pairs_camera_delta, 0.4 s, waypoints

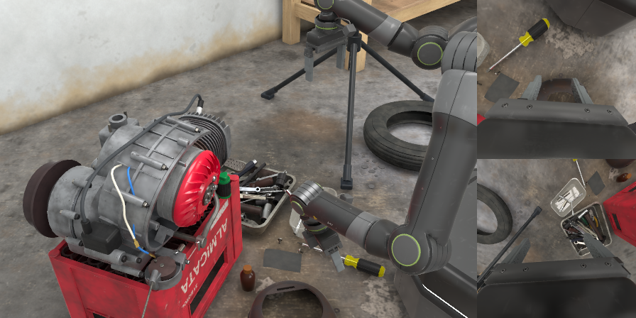R 244 -251 1440, 4 82 58, -80 38 -47, 110. L 239 249 1285, 38 76 53, 29 45 -84, 60. Camera 1117, -4 -82 -58

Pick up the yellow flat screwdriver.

R: position x=+0 y=+0 z=+0 rotation rx=+0.0 ry=-0.1 rz=+0.1 | L: position x=+66 y=-1 z=+70 rotation rx=+4.5 ry=+21.1 rz=+12.2
